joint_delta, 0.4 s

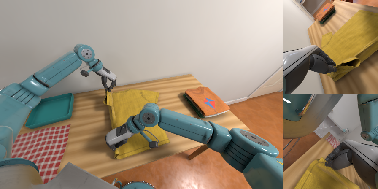R joints 70 0 -86 95 92 -54 -43, 260 181 69, -14 21 -97, -56 79 25, 0, tips 15 39 125, 22 51 126, 4 44 123. L joints 60 59 -39 95 81 -86 -26, 505 357 128, -16 20 -97, -61 75 26, 0, tips 15 -39 126, 22 -50 126, 4 -49 125. Torso joints 251. Base. Head 20 46. Camera 167 28 527, 66 24 -72, 34 -94 0

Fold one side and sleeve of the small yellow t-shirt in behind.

R471539524491551493417500t505538479i496473485m501490494 L564395447433430457532501t506457476i496527485m501511493 B500500500
